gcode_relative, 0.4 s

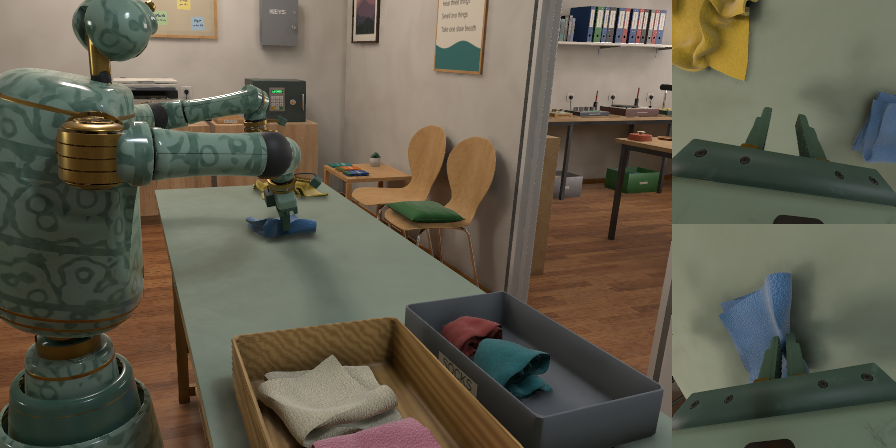R 518 193 35, 16 39 -91, 1 -92 -40, 8. L 524 502 121, 14 7 -99, 0 -100 -7, 34. Base. Camera 148 -1268 469, 32 91 -28, 95 -32 2

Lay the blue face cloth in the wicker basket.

T1 G91 G1 X0.6 Y3.7 Z36.9 A3.4 B-0.1 C1.1 S4.2
